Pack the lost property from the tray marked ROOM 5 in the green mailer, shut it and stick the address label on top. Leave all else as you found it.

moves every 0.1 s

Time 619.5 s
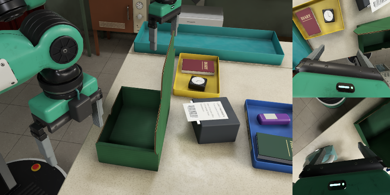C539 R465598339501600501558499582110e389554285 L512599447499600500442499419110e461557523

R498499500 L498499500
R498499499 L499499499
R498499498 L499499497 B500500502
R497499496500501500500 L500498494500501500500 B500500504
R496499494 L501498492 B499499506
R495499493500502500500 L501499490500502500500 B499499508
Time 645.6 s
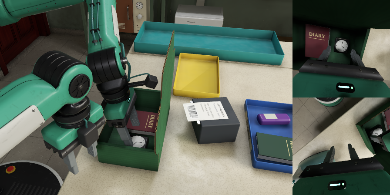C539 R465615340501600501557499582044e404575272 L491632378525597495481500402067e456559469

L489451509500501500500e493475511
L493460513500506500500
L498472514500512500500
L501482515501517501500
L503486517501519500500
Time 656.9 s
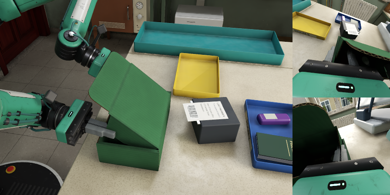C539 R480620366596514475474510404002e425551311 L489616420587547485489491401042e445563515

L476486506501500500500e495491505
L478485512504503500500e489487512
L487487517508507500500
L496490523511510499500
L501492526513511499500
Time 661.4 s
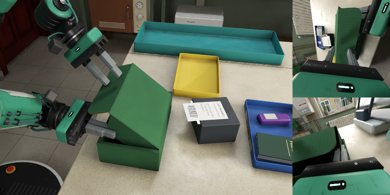C539 R480620366596514475473509404002e425551311 L477601398563574479430567524042e433520493

hold
hold
hold
R499499501500500500534
hold
hold
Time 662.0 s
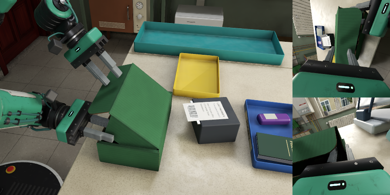C539 R480620366596514475473509404027e425551311 L477601398563574479430567524042e433520493

hold
R495499500
R483497504e501499504
R473495502500500501500e499496501
R471493489501499504500e489490484
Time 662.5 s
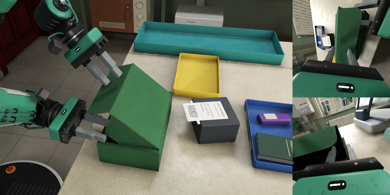C539 R474619367596515475474509404036e425550312 L477601398563574479430567524042e433520493

R477492471502499508500e477483464 Le499499498
R486490459502500513500e463477449
R496489459502500516500e456476447
R507489471503499517500e458477459
R517489484504498518500e466482472
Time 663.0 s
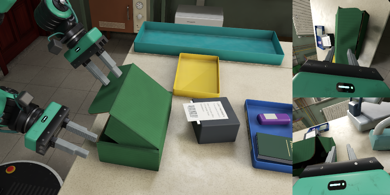C539 R469615350590538478473507404036e407539289 L477601398563574479430567524042e433520492

R525487494504498519500e477494479
R529486498503499519500e487497488
R529488501503499519500e495493500
R529489504503498518500e501490508
R529491509504498518500e509493515
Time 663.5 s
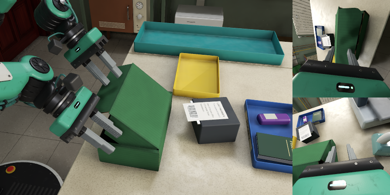C539 R484609349572567483475503403036e400534286 L477601398563574479430567524042e433520492

R530494515504498518500e517497522
R533498524503498517500
R534503532503499516500
R533507537503499515500
R532508539503498514500
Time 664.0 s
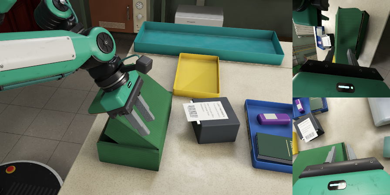C539 R500608360551585489476502403036e414537302 L477601398563574479430567524042e433520492

R531508539502498513500
R529509538502499513500
R526515535503499514500
R520521530503499513500
R511527521502499510500
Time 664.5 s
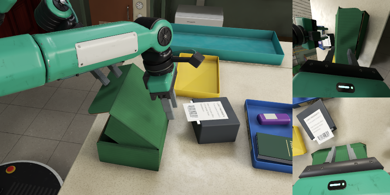C539 R516615380527596495479500402036e430553327 L477601398563574478430567524042e433520492

R503529514501499507500
R500531510501499506500
R499528508501500505500
R498516504501500503500
R498504500
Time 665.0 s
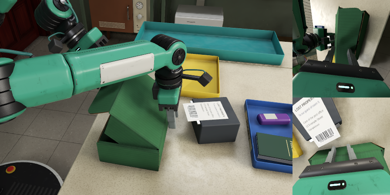C539 R518630387514599497480500402036e434564336 L478601398563574478430567524042e433520492

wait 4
R499499499
hold
hold
R496500499 L502500500500501500500
R492501499 L506502500
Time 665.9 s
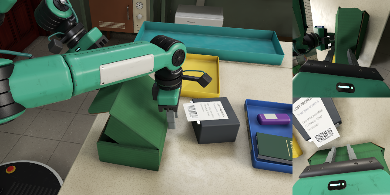C539 R517631387513599497480500402036e434564335 L478601398563574478430567525042e433520493

L508507500500501500500
R497500500 L507512499
L508512498
L508510498
L507509499
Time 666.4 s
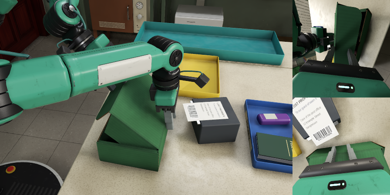C539 R516631386514599497480500402036e434563334 L482606398563575478430566525043e436523492

L505512499
L504517499
L504520499e510511492
L504520499e509510492
L503516499
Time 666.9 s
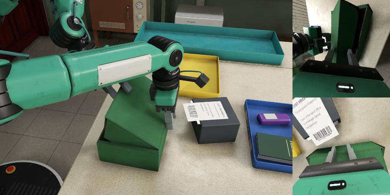C539 R516631387514599497480500402036e434563334 L483613398563575478430566525043e439527490

L501515499
L500514500
L498512500
R498497500 L496510501
R498480500 L494506501
